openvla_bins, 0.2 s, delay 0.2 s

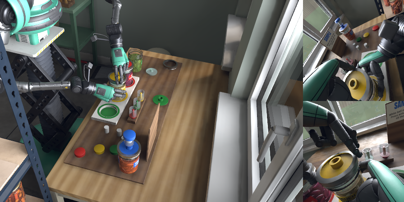R -177 -55 1420, 37 -3 93, 87 37 -34, 73, tips 15 3 124, 24 91 125, 6 90 125, -10 43 56, -22 42 51. L -170 -123 1369, -6 75 66, -31 -64 70, 84, tips 15 1 125, 24 -99 126, 5 -97 126, -10 -41 57, -22 -41 52. Base. Camera 963, 7 -75 -65

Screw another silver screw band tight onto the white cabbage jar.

128 128 128 128 128 128 154 129 138 126 128 123 127 128 123 127 128 128 128 128 128 128 129 128 129 124 177 169 184 127 128 128 128 128 128 128 128 128 128 128 128 128 128 128 128 128 128
